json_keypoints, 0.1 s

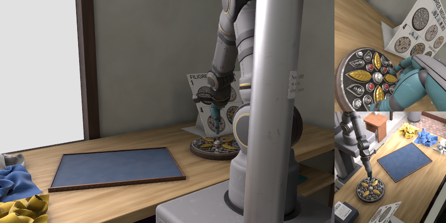R 430 -232 107, -4 -7 -100, 76 -65 1, 45, tips 12 1 105, 12 79 106, 5 37 62. Base. Camera -282 471 373, 80 -56 -21, -57 -82 0
{"arm": {"points": [434.5, -223.7, 226.6, 405.1, -210.6, 106.5, 454.2, -252.7, 107.3], "thumb": [12.3, 0.7, 104.6], "index": [12.5, 79.3, 105.7], "middle": [4.9, 36.7, 62.0]}, "base": [0.0, 0.0, 0.000]}

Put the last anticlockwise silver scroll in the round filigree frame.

{"arm": {"points": [418.2, -238.1, 277.6, 387.5, -221.6, 157.1, 444.9, -267.5, 158.6], "thumb": [12.4, -5.7, 104.4], "index": [12.6, 84.4, 105.4], "middle": [4.9, 36.8, 61.6]}, "base": [0.2, -0.1, 0.000]}
